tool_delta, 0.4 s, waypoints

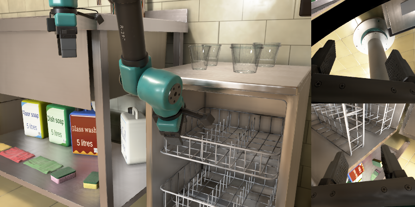R 63 257 746, 26 74 61, -22 67 -71, 62. L -254 44 809, 0 100 0, 39 0 -92, 94. Camera 833, 0 23 97, 100 0 0

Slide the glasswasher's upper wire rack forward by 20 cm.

R492478589519512519500 L500500500
